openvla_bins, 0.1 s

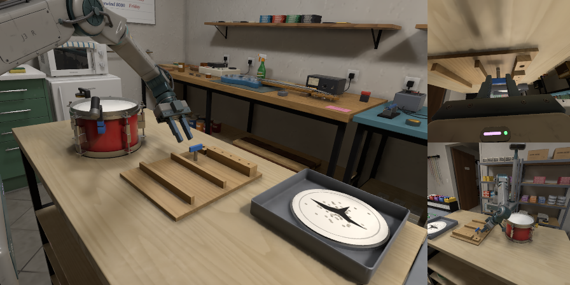R -95 -17 856, 44 88 -17, 70 -22 68, 30. Base. Camera 381, 6 -93 -37

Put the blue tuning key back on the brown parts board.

131 127 125 134 102 129 70 128 128 128
